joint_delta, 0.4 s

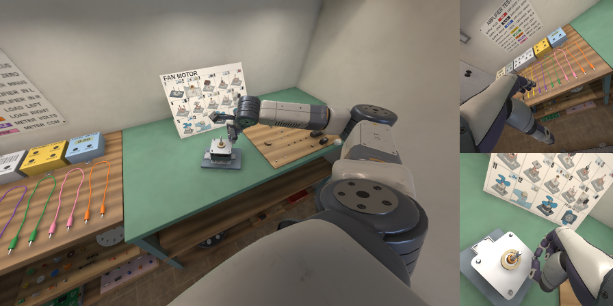R joints 63 74 -67 121 51 -76 75, 512 -343 81, -1 11 -99, 91 -42 -5, 0, tips 17 35 106, 19 55 108, 6 44 65, -10 42 58, -21 41 53. L joints 92 96 -53 126 94 -89 31, 380 400 304, 0 0 -100, -100 0 0, 96, tips 15 12 123, 21 -106 124, 4 -106 125, -13 -107 122, -28 -104 102. Torso joints 618. Base. Camera 114 -47 530, 55 -40 -73, -59 -81 0

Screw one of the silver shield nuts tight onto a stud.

R503479502496490445562500t504520488i504483488m500501498r500501499l500501499 L500499500500500500500500 B500500500
